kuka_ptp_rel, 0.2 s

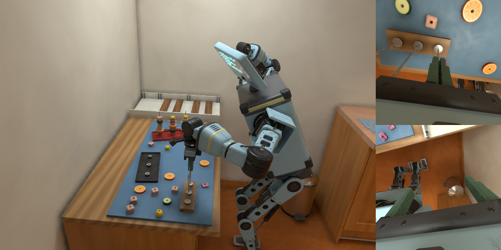R joints 88 119 -9 134 -37 115 -143, 157 -396 1195, 0 0 -100, 1 -100 0, 110. L joints 137 77 -100 117 -81 97 36, 412 398 1015, 1 0 -100, -7 -100 0, 3. Torso joints 417. Base. Camera 338 1461 1761, 8 -89 -45, -99 -10 2

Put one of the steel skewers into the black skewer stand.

R: PTP_REL {A1 0.09, A2 -0.08, A3 -0.24, A4 0.09, A5 -0.12, A6 -0.03, A7 0.01}
L: PTP_REL {A1 4.28, A2 -1.47, A3 -1.99, A4 -1.23, A5 2.17, A6 1.43, A7 1.02}
L: GRIP(0.0)
